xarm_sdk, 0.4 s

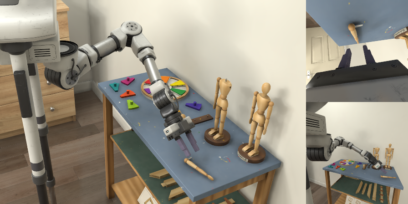R 693 -273 72, 38 -66 -65, 87 50 0, 36. Base. Camera 280 -1339 993, 20 82 -53, 98 -21 4
arm.set_servo_cartesian([693.2, -273.3, 71.9, 179.9, 49.4, 119.6])
arm.set_gripper_position(281)
base.move(0.0, 0.0, 0.0)

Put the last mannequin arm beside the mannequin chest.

arm.set_servo_cartesian([694.3, -274.7, 66.2, 179.9, 49.3, 119.8])
base.move(-0.1, -0.2, 0.0)
